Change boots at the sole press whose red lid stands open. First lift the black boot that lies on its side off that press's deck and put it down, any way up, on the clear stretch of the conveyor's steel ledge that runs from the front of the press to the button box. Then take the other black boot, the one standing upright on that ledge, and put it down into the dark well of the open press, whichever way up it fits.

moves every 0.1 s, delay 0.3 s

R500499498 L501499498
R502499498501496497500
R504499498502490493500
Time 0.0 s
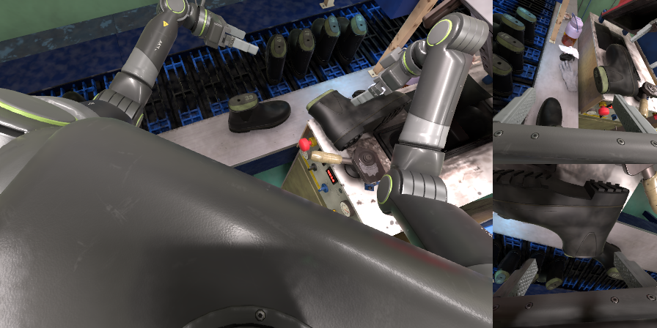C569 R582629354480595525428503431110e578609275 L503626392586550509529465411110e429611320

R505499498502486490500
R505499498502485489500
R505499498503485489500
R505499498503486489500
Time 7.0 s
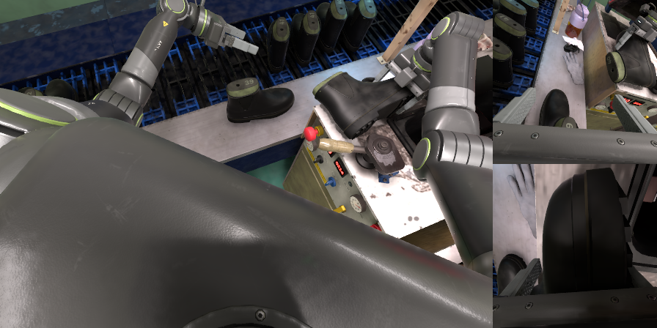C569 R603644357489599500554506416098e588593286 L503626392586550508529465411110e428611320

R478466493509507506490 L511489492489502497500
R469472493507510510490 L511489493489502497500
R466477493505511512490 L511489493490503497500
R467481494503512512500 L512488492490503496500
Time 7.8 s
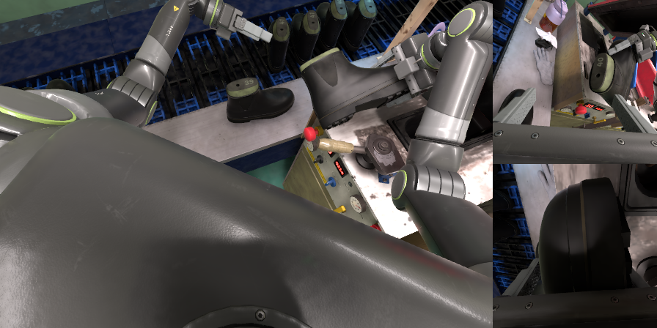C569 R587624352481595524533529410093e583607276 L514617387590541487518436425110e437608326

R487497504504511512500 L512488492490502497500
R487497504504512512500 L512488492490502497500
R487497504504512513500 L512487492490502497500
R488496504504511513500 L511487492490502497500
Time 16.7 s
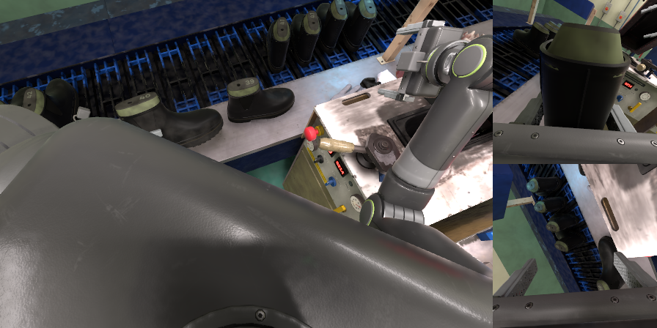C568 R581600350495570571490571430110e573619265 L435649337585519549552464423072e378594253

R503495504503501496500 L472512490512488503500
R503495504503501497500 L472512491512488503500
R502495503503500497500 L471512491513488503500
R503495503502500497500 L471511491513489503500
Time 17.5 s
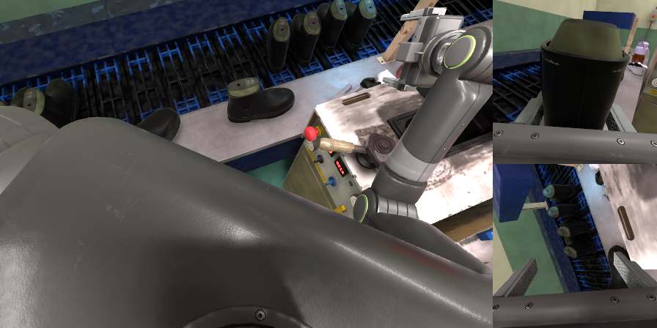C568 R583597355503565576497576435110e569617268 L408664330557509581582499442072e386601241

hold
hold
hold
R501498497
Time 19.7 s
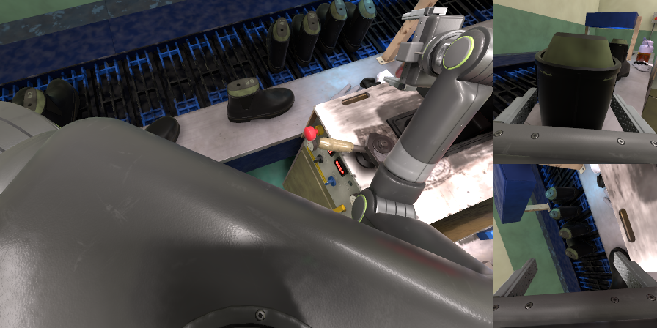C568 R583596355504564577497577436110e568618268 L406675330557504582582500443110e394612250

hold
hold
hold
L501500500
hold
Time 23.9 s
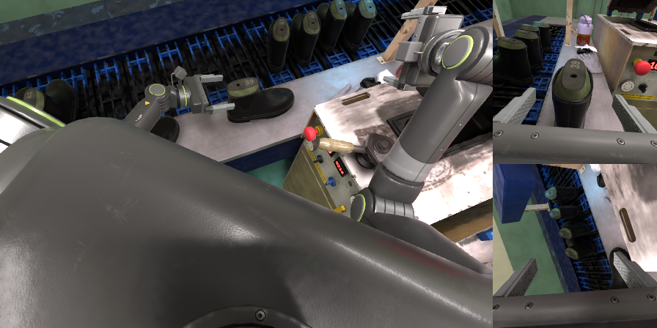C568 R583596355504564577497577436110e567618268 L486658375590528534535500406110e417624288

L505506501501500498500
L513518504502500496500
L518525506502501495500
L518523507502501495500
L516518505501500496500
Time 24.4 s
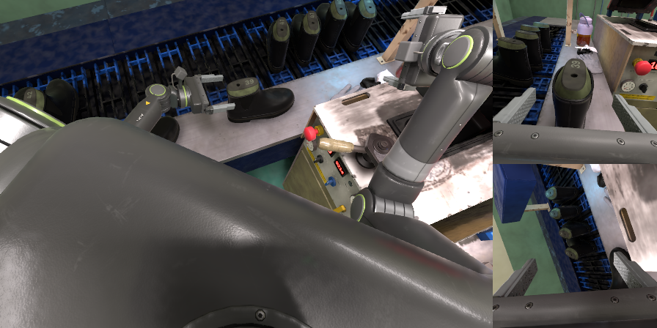C568 R583596355504564577497577436110e567618268 L486659376590526534535500406110e418624289

L514513503501500497500
L514509503501500498500
L514507504501500499500
L515507504501500499500
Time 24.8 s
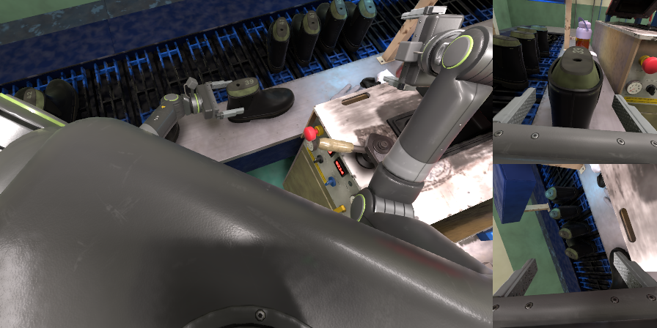C568 R583596354504564577497577436110e567618268 L494669378592518534534500406110e430626296

L515507504500500499500
L511504503500500499500
L505501500
L501499498
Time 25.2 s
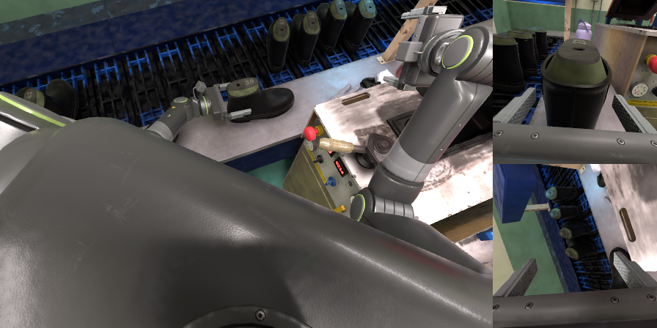C568 R583596354504564577497577436110e567618268 L500673381593515534534500406110e438625302

hold
L500498499500500500460
L500499499500500500460
L501499499500500500460
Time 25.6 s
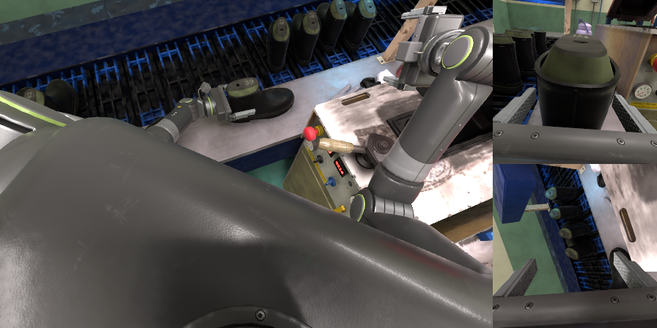C568 R582596354504564577497577436110e567618268 L503675382593514534534500406110e441624304

hold
hold
L500498498500500500460
L500498498500500500460
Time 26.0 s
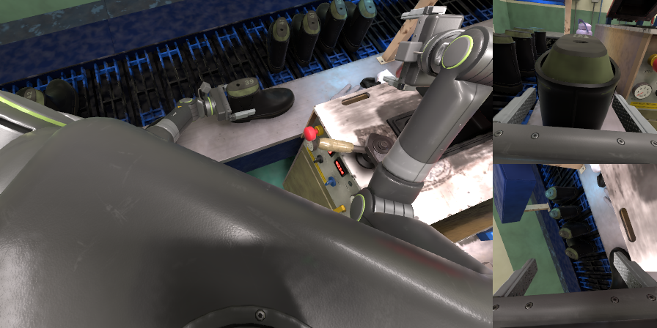C568 R582596354504564577497577436110e567618268 L503675382593514534534500406110e441624305

L500499498500500500460
L500499498501500501490
L500499498501500501490
L500499498501500501490
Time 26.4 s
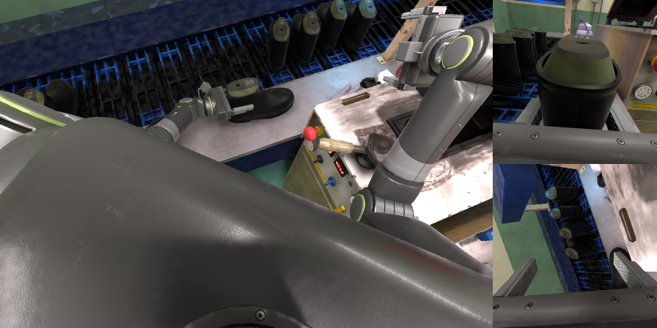C568 R582596354504564577497577436110e567618268 L503675382593514534534499406072e441624305

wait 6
R501497498 L500497498
R501491498e503491501 L500491498e502491502
R500483498e502482500 L500481498e502482503
R500476497e503477501 L501471498e501477503
R500473496e504476503 L501464498e500478501
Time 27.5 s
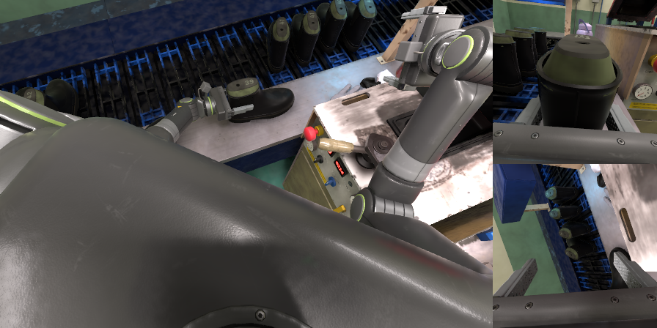C569 R583596354504564577497577436110e567617268 L503675382593514534534500406072e441624304

R500475497e504477503 L501466497501500497500e500479501
R500479498e502479501 L501472498e502478504
R501479498e502479501 L502473499e504478506
R501480498e502479500 L502475499e504478506
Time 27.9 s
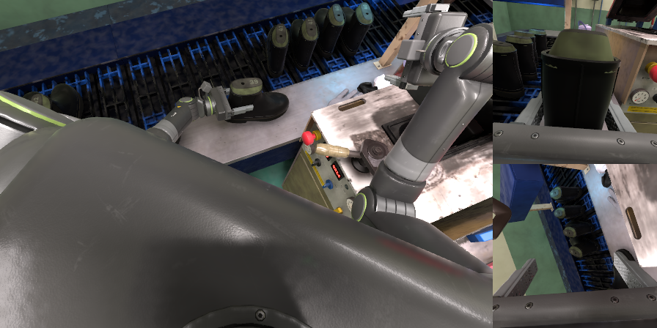C569 R583595354504564577497577436110e568617268 L503675381593516534534500406072e440625302

R500485498e500482498 L501480498501500497500e507477509
R500493497e499489497 L500488497e509483511
R500498497
L500496498501500498500
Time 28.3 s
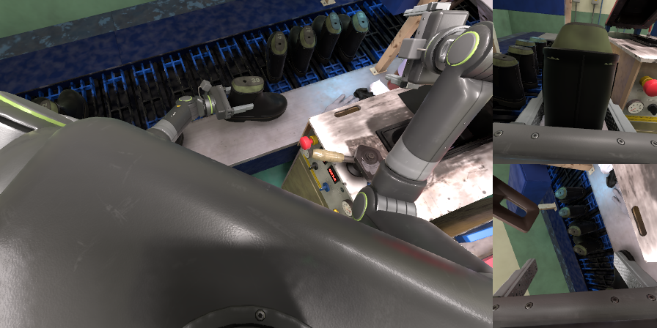C569 R583595354504564577497577436110e568617268 L503674381593516534534500406071e439625302

hold
L501494498
L502493497501500497500
L509486499495498495500
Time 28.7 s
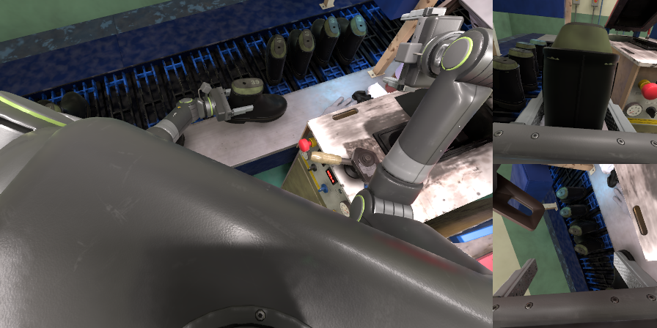C569 R582597354504564577497577436110e567618267 L503676381593515534534500406071e441624304

L517479502489495493500
L520475503487494492500
L520476502486494492500
L521475503486494492500
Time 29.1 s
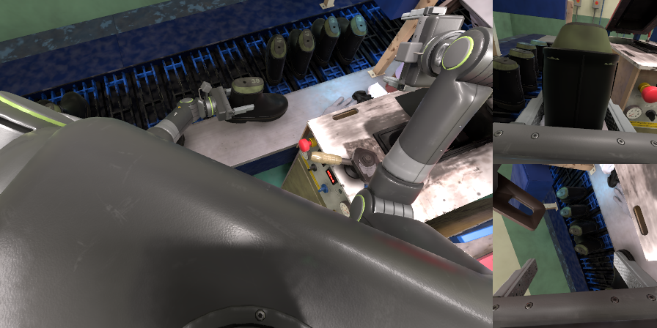C569 R582596354504564577497577436110e567618267 L504674382593515535536495407071e441625302

L521477503486493492500
L521478503486493491500
L521479502486494491500
L521481503486494492500
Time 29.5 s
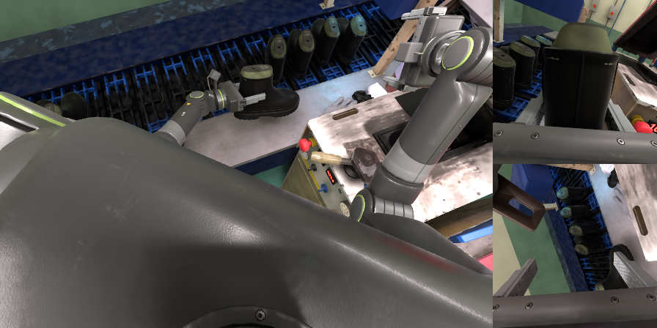C569 R582596354504564577497577436110e567618267 L513666384590516540543472414071e443627298

L521483503485494492500
L521486503485494491500
L521488503486494491500
L520489503486493492500
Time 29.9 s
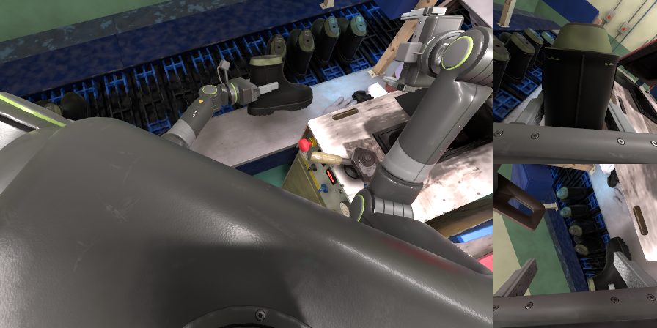C569 R582596354504564577497577436110e566618267 L523658387587518546548447431071e449628296

L520489502485493492500
L520490501485494492500
L519489502485494491500
L518489502485494491500
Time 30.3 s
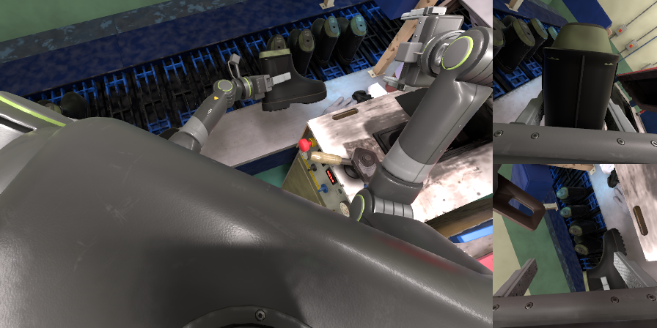C569 R582596354504564577497577436110e566618267 L531656390584521550549430448071e455628296

L518490502485494492500
L518490502485494492500
R500500498 L518490501485494491500
R500507502 L519490501485494491500
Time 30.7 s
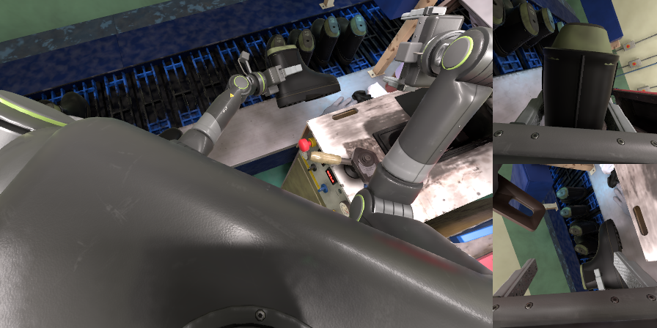C569 R582596354504564577497577436110e566618267 L541654392581526553545415474071e464626298

R500514507500501500500 L518490501485494492500
R500518510 L518489501485494492500
R500519510500501500500 L518489501485494491500
R500519509500502500500 L519489501485494491500
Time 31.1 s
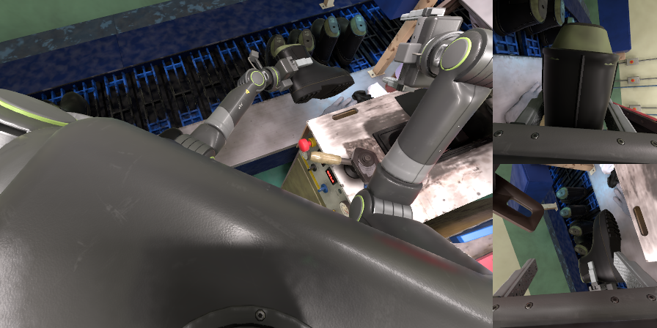C569 R582598355504564577497577436110e566618266 L548652394578531554540408496071e469624300

R499519509 L519490501485494491500
R499519509501501500500 L518489501485494491500
R500518510501501500500 L518489501484494491500
R500518510500502500500 L519489500484494491500
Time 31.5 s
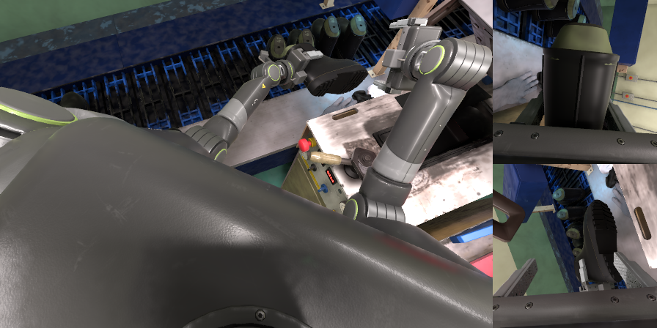C569 R583607360505565576495576436110e562619265 L557650396576537554531407521071e476620304

R500519509 L520489501485494492500
R499519509500501500500 L520489501485494492500
R499518509500501500500 L520488500486494491500
R499510505501501500500 L512490498492497493500
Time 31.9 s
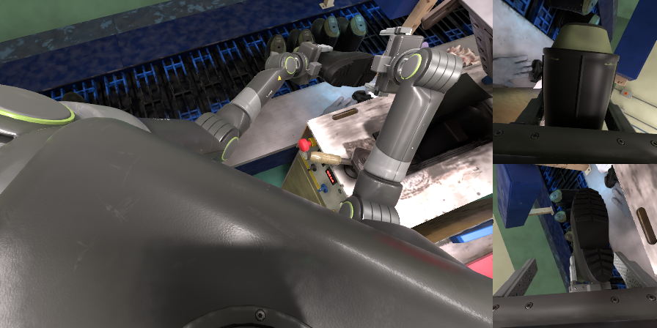C569 R583616365507564576494577436110e560620264 L566648398574543552519413546071e483615309

hold
L497494496500500497500
hold
hold
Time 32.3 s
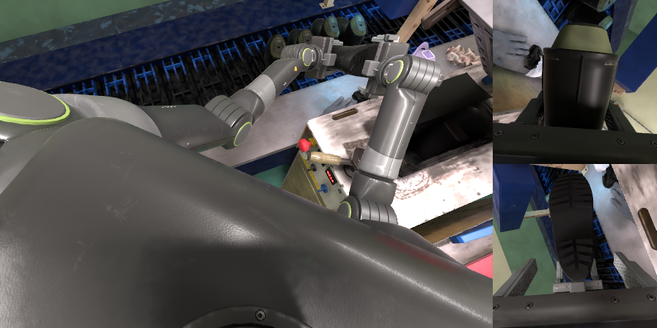C569 R583624370508564576493577436110e559620263 L574647399573547549508423563071e489608314

L499494497500500497500
hold
hold
R498498499
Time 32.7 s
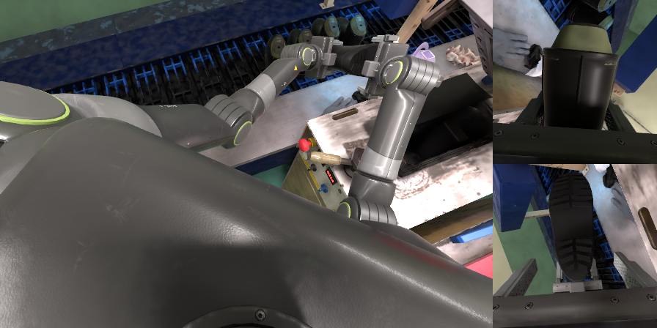C569 R583624370508564576493577436110e559620264 L574647399573548549508423563071e489608314

hold
hold
hold
R502510511500499501500
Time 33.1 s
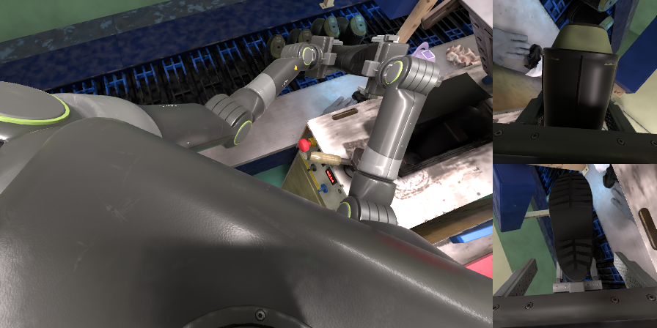C569 R583624370508564576493577436110e559620264 L574647399573548549507423564071e489608314

R505521525499499503500
R505522527
R503519522
R500515517
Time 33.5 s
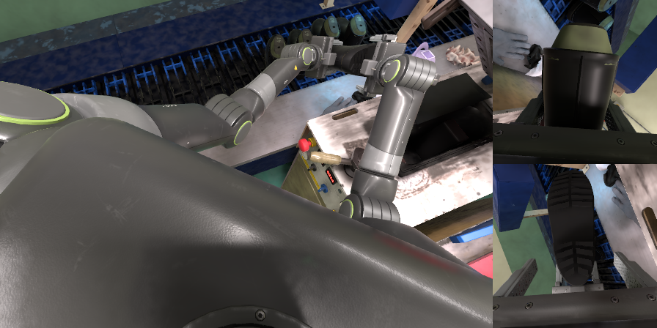C569 R583627374507565576492576436110e561619265 L574646400573548549507423564071e489608314

R499511513
R500510512
R500509510
R500504506
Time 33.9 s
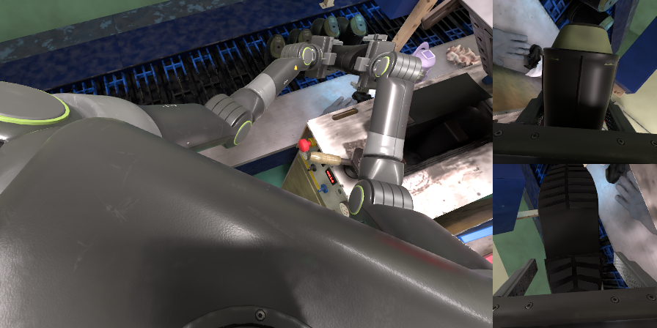C569 R585636384506565576491576435110e565615271 L574647399573548549507423564071e489608314

hold
hold
R498498497501500500460
R498498497500500500460
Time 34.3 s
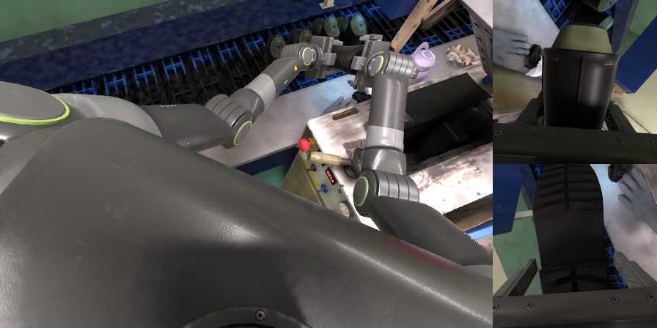C569 R585640389506565576491576435110e566612274 L574647399573548549507423564071e489608314

R499498498500500500460
R499498498
hold
R499498498500500500460
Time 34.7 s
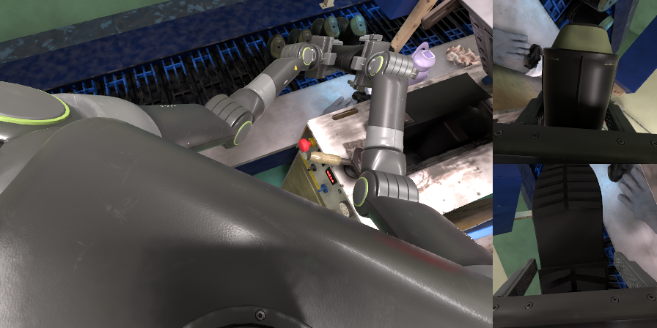C569 R585639389506565576491576436110e566612274 L574647399573548549507423564071e489608314

R499498498500500500460
R499499497500500500490
R499499497500500500490 L499493496500500496500
R499499497500500500490
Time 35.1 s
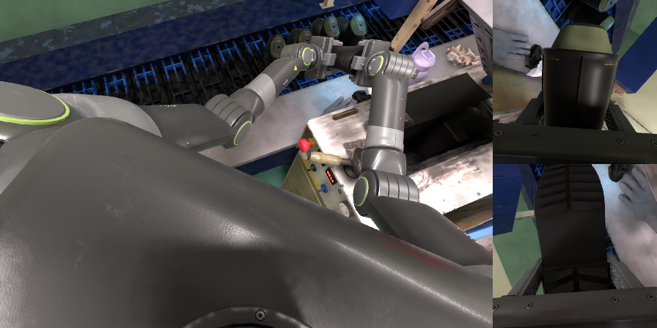C569 R585639389506565576491576436084e566612274 L574647399573548549508423564071e489608314

hold
L498492497
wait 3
L499495497500500499536
hold
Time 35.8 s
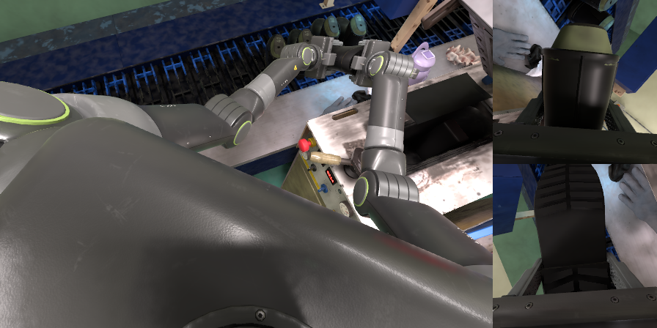C569 R585639389506565576491576436084e566612274 L574647399573548549508423564071e489608314

hold
hold
hold
hold
L492497491
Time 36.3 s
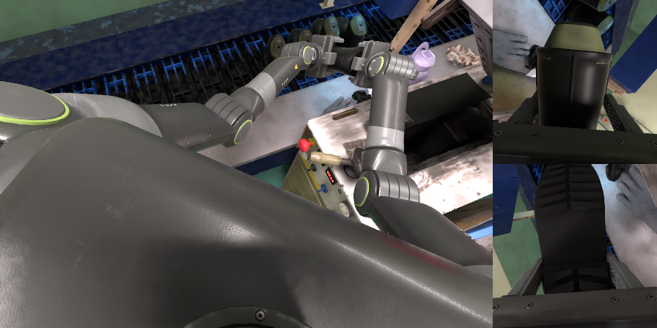C569 R585641388505566575490575435084e567612274 L574646400573548549508423563092e489608314

L481489484
L472483479
L470481478
R499492495501498497500 L469483480
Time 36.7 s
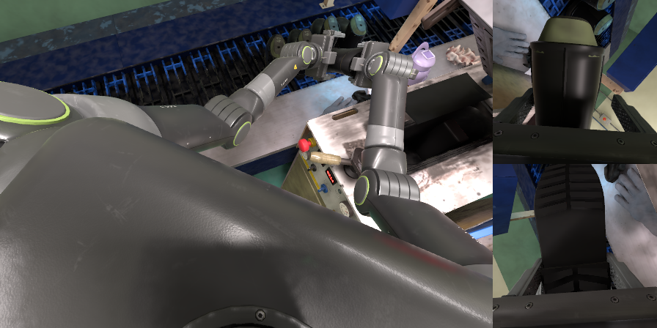C569 R585641388506567574491574434084e567611275 L573645399573547549507423564107e488609313

R501489490498496492500 L469486482
R502486488497495488500 L466489484
R502486487497494487500 L461493487
R501483485497494488500 L457496489
